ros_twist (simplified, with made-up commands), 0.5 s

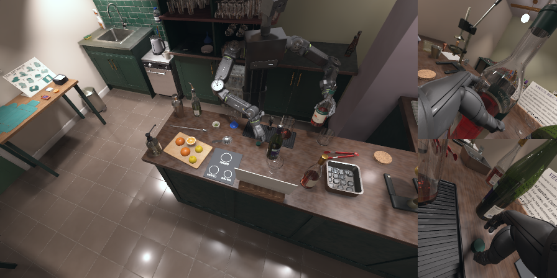R 608 -74 62, -2 4 -100, 93 38 -1, 50, tips 12 8 104, 20 70 106, 5 71 105, -9 34 55, -18 33 50. L 595 271 269, 58 -73 -36, -78 -62 0, 70, tips 12 4 104, 16 -83 106, 3 -74 107, -12 -75 103, -23 -79 90. Base. Camera 1430 -316 1141, -61 -8 -79, 0 99 -10

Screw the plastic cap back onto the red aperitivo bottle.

right_twist: {linear: {x: 0.006, y: -0.006, z: -0.006}, angular: {x: -0.02, y: 0.00, z: 0.03}}
right_gripper: {position: 0.050}
right_thumb: {thumb_x: 0.000, thumb_y: 0.000, thumb_z: 0.000}
right_index: {index_x: 0.000, index_y: 0.000, index_z: 0.000}
right_middle: {middle_x: 0.000, middle_y: 0.000, middle_z: 0.000}
right_ring: {ring_x: 0.000, ring_y: 0.000, ring_z: 0.000}
right_little: {little_x: 0.000, little_y: 0.000, little_z: 0.000}
left_twist: {linear: {x: -0.001, y: -0.001, z: 0.001}, angular: {x: 0.00, y: 0.00, z: 0.00}}
left_gripper: {position: 0.055}
left_thumb: {thumb_x: 0.000, thumb_y: 0.000, thumb_z: 0.000}
left_index: {index_x: 0.000, index_y: 0.000, index_z: 0.000}
left_middle: {middle_x: 0.000, middle_y: 0.000, middle_z: 0.000}
left_ring: {ring_x: 0.000, ring_y: 0.000, ring_z: 0.000}
left_little: {little_x: 0.000, little_y: 0.000, little_z: 0.000}
cmd_vel: {linear: {x: 0.000, y: 0.000}, angular: {z: 0.000}}
